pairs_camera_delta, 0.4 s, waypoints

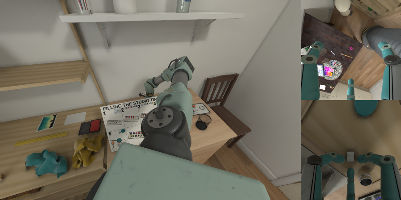R -3 70 886, -1 74 67, 83 -36 41, 33, tips 0 -24 133, 21 12 133, -21 12 132. L -466 401 -123, 0 74 67, 27 -65 71, 142, tips 0 82 147, 71 -41 147, -71 -41 147. Base. Head -74 42. Camera 682, 0 -74 -67

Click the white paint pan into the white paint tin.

R: position x=-3 y=+14 z=+14 rotation rx=+0.4 ry=+0.4 rz=+0.3 grip=-1 thumb thumb_x=+0 thumb_y=+0 thumb_z=+0 index index_x=+0 index_y=+0 index_z=+0 middle middle_x=+0 middle_y=+0 middle_z=+0 | L: position x=-1 y=+0 z=+0 rotation rx=+0.1 ry=+0.0 rz=+0.0 | base forward=+0 left=+0 turn_left=+0.0
